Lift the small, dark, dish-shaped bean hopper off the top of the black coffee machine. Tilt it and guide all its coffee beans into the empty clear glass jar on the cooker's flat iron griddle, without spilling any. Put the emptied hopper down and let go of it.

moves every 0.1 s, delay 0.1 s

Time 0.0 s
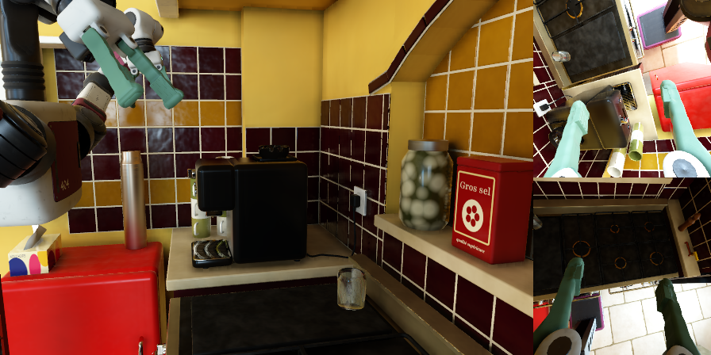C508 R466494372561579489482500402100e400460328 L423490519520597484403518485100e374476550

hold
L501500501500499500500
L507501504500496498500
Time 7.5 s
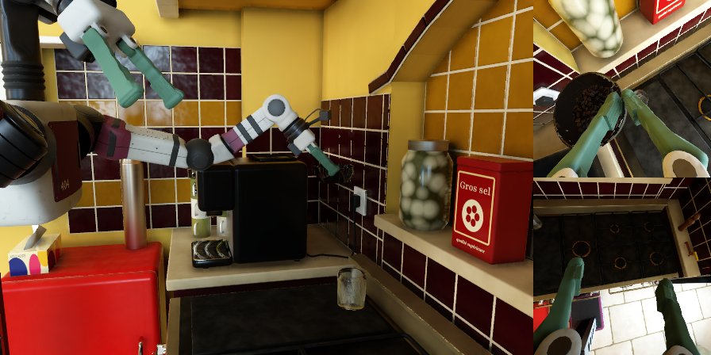C508 R466494372561579489482500402100e400460328 L542534498568573495488504401001e453523511

L513525468500507500500
L511521473500506500500
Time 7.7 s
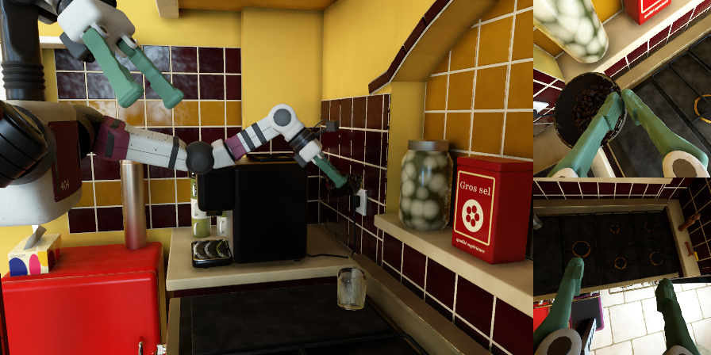C508 R466494372561579489482500402100e400460328 L546542488567573489481504402001e454525506

L508515482500504500500
L504509490500502499500
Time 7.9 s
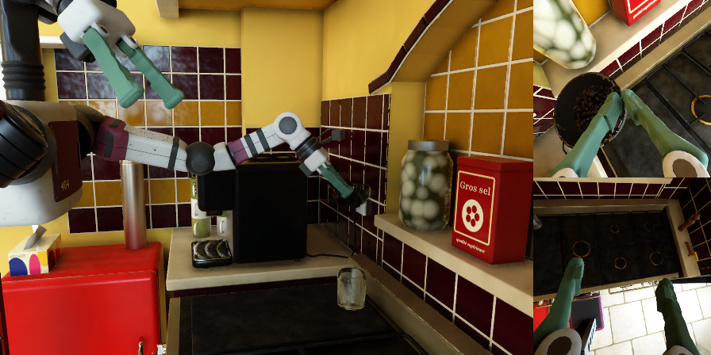C508 R466494371561579489482500402100e400460328 L549546482567573487476504403001e456525501

L501504496500501499500
hold
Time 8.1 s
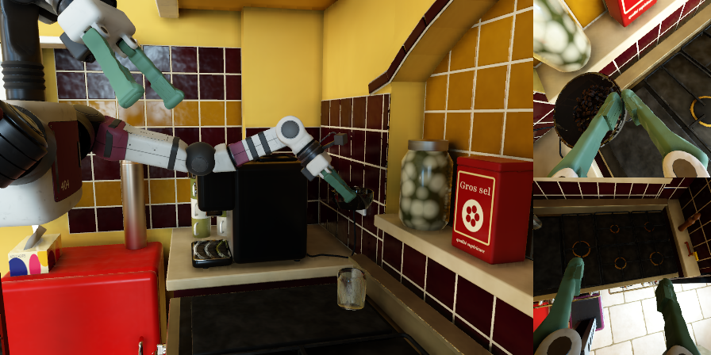C508 R466494371561579489482500402100e400460328 L550548480567573486475504403001e456525500

hold
hold
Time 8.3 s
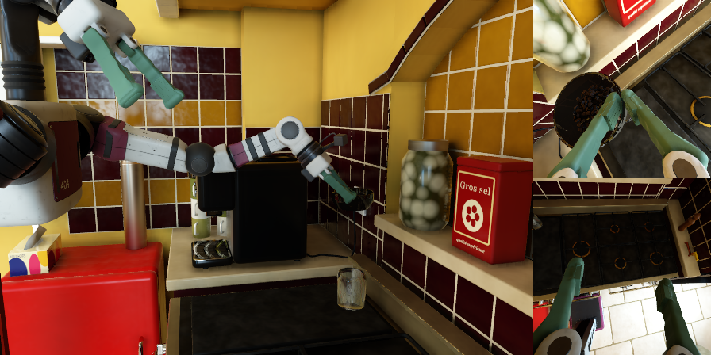C508 R466494372561579489482500402100e400460328 L550548480567573486475504403001e456525500

L500500500
R500504499e500504500 L500503500e500503500
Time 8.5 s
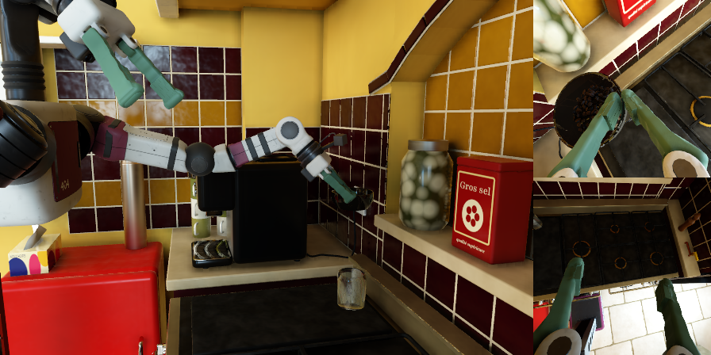C508 R466494372561579489482500402100e400460328 L550548480567573486475504403001e456525500

R500510500e500510500 L500509500e500509500
R499516500e500516500 L499516500e500516500
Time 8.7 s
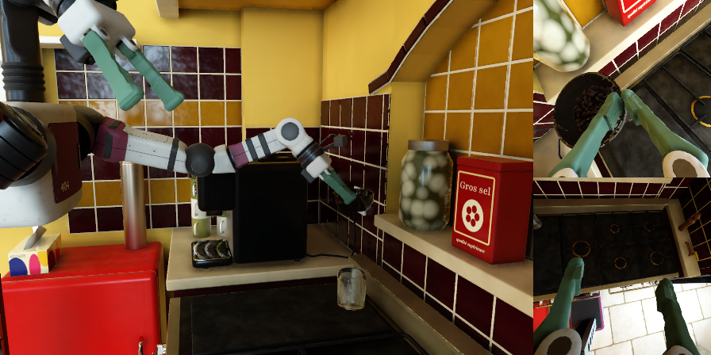C508 R466495372561579489482500402100e400461328 L550549480567573486475504403001e456526500

R499521500e501521499 L500522500e500521500
R500526500e503524497 L500526500e499524499
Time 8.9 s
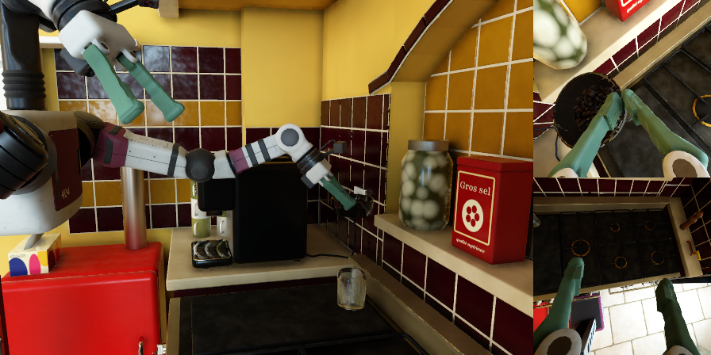C508 R466499372561579489482500402100e401464328 L549553480567573486475504403001e456529500

R500524500e502522499 L500524500e500522500
R500520500e500520500 L500520500e500520500
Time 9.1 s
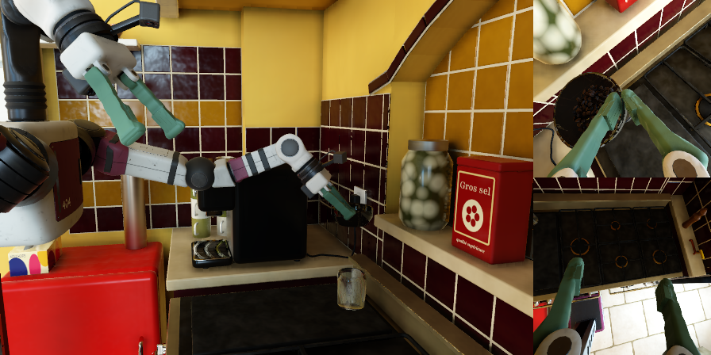C508 R466505372561579489483500402100e401469327 L550560480567573486475504403001e456534499

R499519500e500520500 L499518500e500519500
R499519500e500520500 L499518500e500519500
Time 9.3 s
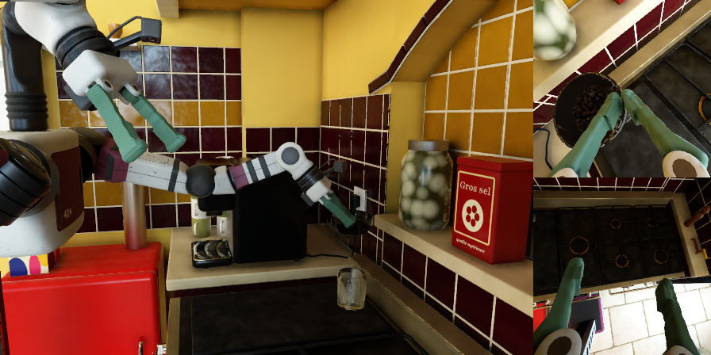C508 R466509372561579490483500402100e401474327 L550563480567573486475504403001e456539499

R499519500e500520500 L499519500e500519500
R500519500e500519500 L500518500e500519500
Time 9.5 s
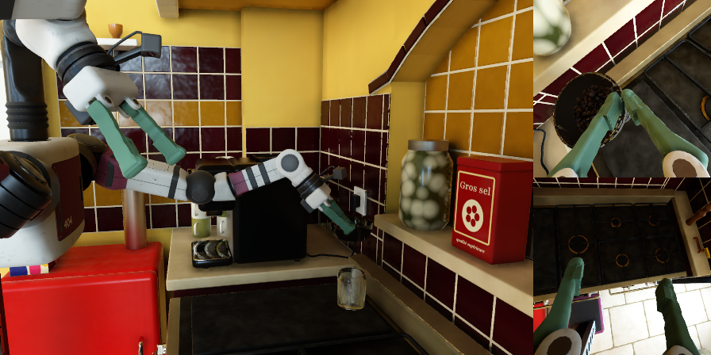C508 R466513372561579490483500402100e402478327 L550567480567573486475504403001e456543499

R500518500e499519501 L500518500e500518500
R500519500e500520500 L500519500e500519500
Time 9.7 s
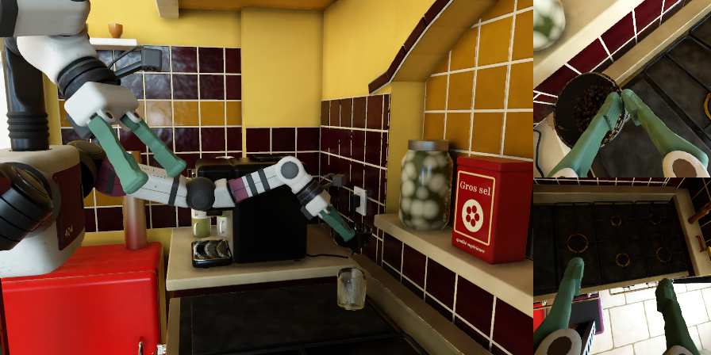C508 R466517372561579490483500402100e402483327 L550571480567573486475504403001e456548499

R499519500e500520500 L499519500e500519500
R499519500e500519500 L499518500e500519500
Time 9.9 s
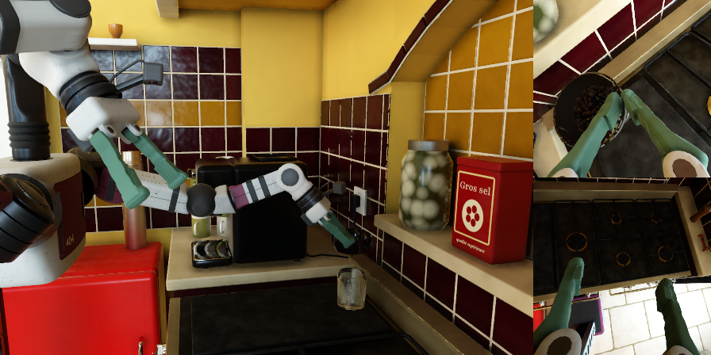C508 R466523372561579490483500402100e401487327 L550577480567573486475504403001e456552499

R500515500e497517502 L499514500e501516500
R500509500e496513504 L500508500e501511500
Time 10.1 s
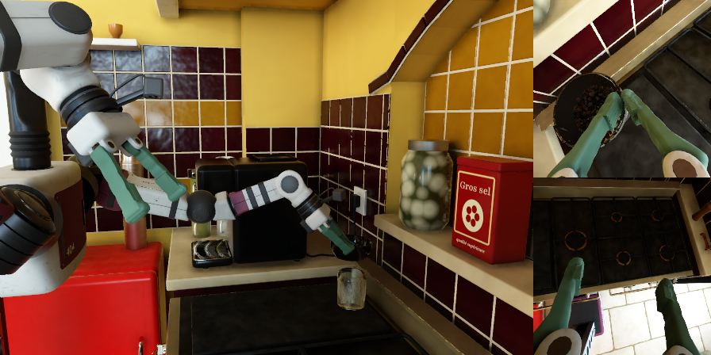C508 R466527372561579489483500402100e401491327 L550581480567573486475504403001e456556499

hold
hold
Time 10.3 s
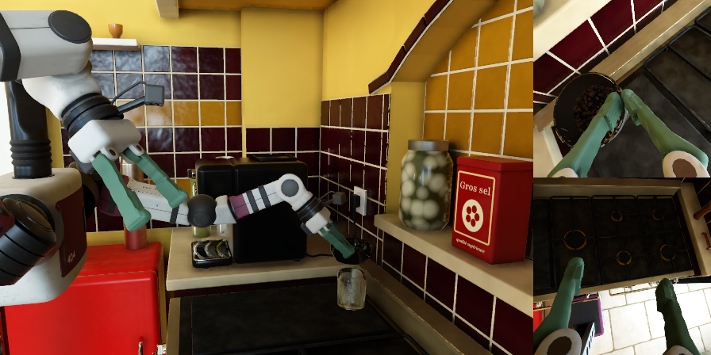C508 R466528372561579489482500402100e400494328 L550582480567573486475504403001e456559500

hold
R499500500 L499501500
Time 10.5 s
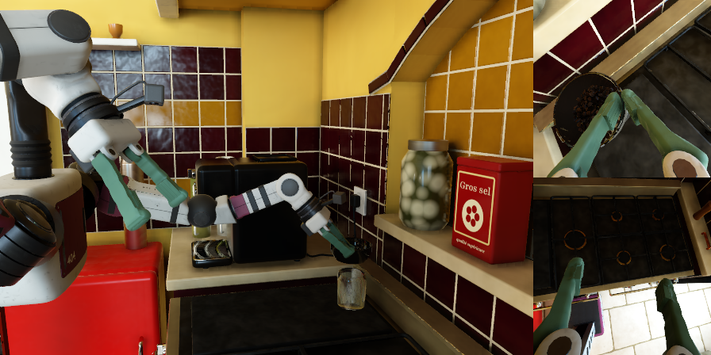C508 R466528372561579489482500402100e400494328 L550582480567573486475504403001e456559500

hold
L500500499499500500500
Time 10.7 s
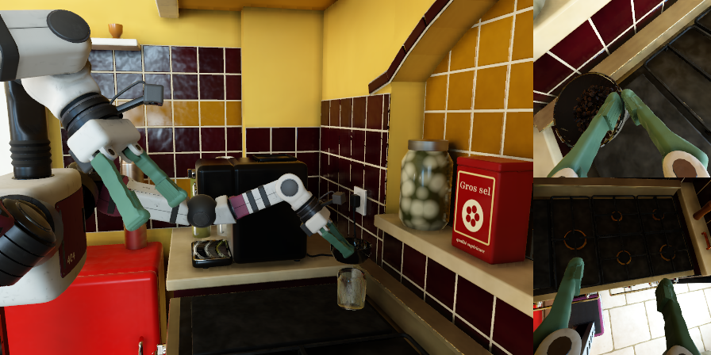C508 R466528372561579489482500402100e400494328 L550582480567573486475504403001e456559500

L501499498497499501500
L501497495493497501500
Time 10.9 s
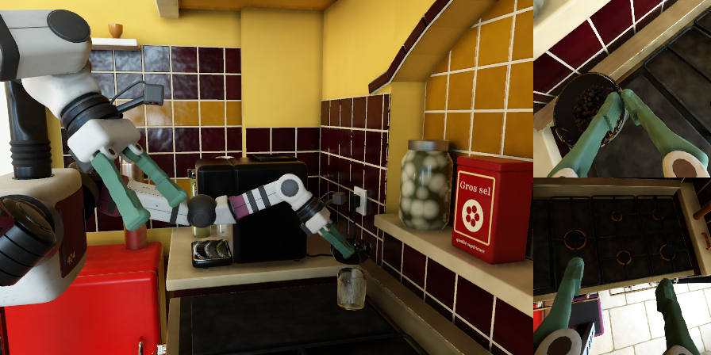C508 R466528372561579489482500402100e400494328 L550582480567573485475503403001e456559500

L502496491488496501500
L503496489485495502500
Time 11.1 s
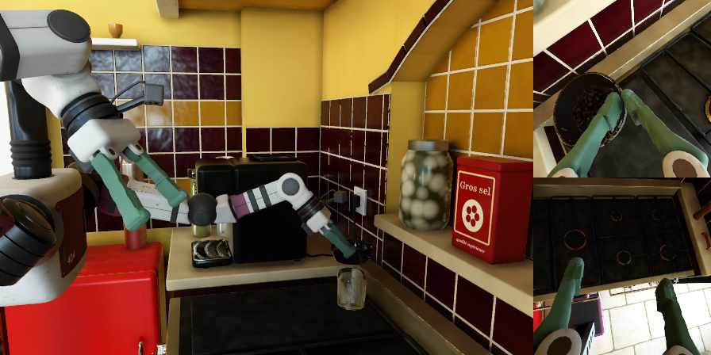C508 R466528372561579489482500402100e400494328 L550582479567572483477498403001e456558499

L503495489483495502500
L503496490483495501500
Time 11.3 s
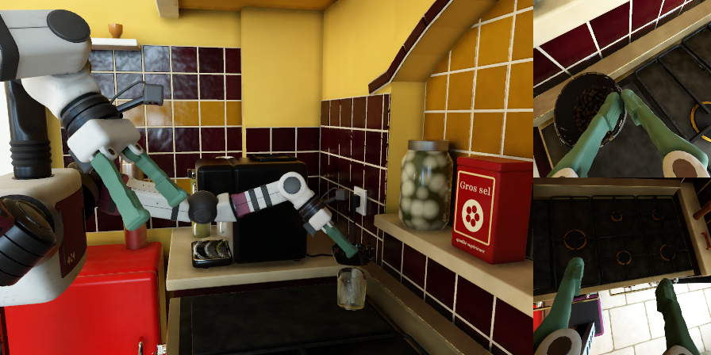C508 R466528372561579489482500402100e400494328 L551581476566571476482483403001e457557499

L504497491483494501500
L504497492482494501500
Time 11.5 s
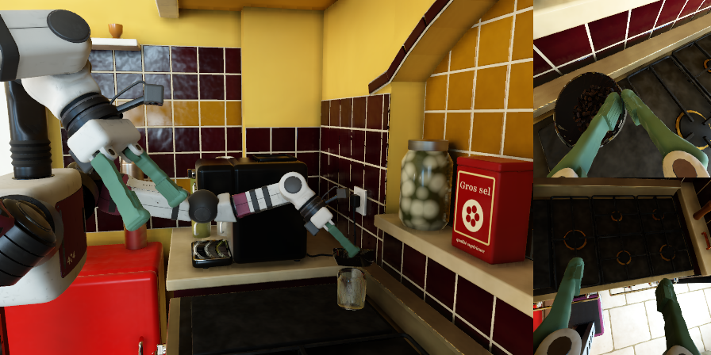C508 R466528372561579489482500402100e400494328 L552580474567568469486471405001e457556499

L504496493482494500500
L504496496483494500500
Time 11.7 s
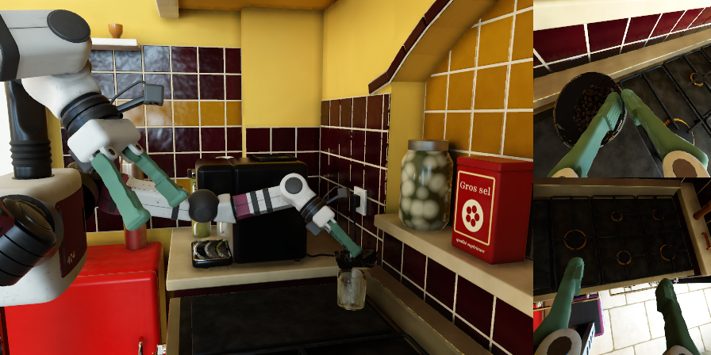C508 R466528372561579489482500402100e400494328 L553579472568564463491457410001e457556499

L504495497483494499500
L504494499483494499500
